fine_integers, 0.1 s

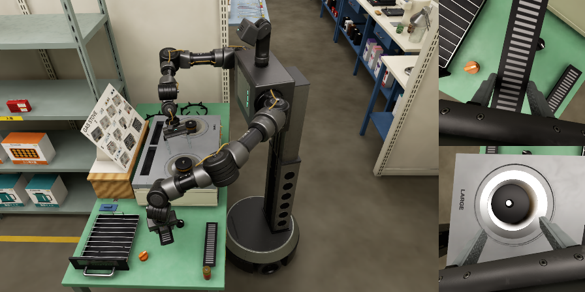R 470 66 1096, -10 38 -92, 99 9 -7, 93. L 590 451 1008, 3 -30 -95, -100 -9 0, 53. Base. Camera 491 1264 2120, -14 -75 -65, -98 21 -4
47016,6565,109566,-18942,-20392,-3082,9302,59021,45097,100761,21533,-19661,3308,5289,0,0,0

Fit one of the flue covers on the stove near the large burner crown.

47274,720,110835,-21691,-18014,-2135,5302,59645,40500,104366,21163,-20013,3259,4331,-16,-1,5
